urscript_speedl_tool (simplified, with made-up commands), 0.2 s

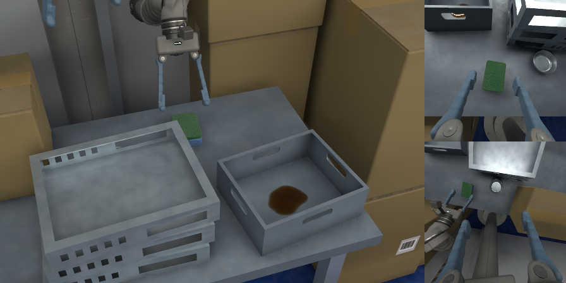R -247 434 858, 0 100 0, -78 0 -62, 124. L -66 713 928, 11 83 -55, -98 0 -20, 91. Camera 797, 0 67 74, 100 0 0

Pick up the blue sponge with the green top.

right: speedl(in_tool([0.000, 0.000, 0.000, 0.00, 0.00, 0.00]), a=5)
right: rq_move(0)
left: speedl(in_tool([-0.034, 0.004, 0.104, 0.00, 0.00, 0.00]), a=5)
left: rq_move(78)
